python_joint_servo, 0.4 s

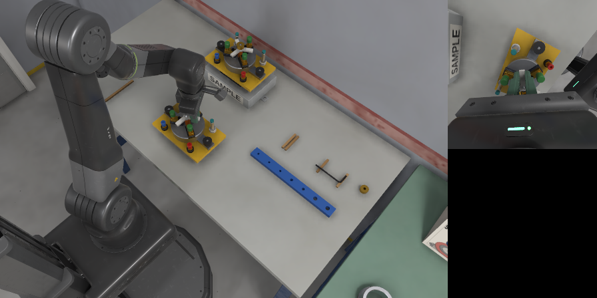R joints -19 25 107 0 48 78, 430 57 127, 0 0 -100, -86 -50 0, 11. Torso joints 487. Base. Camera 34 -464 1068, 35 35 -87, 69 -72 -1
arm.servo_j([-0.325, 0.429, 1.874, 0.005, 0.836, 1.363])
arm.gripper.move(0.011)
torso.move(0.487)
base.move(0.000, 0.000, 0.000)

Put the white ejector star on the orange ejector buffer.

arm.servo_j([-0.327, 0.446, 1.883, 0.005, 0.809, 1.365])
arm.gripper.move(0.000)
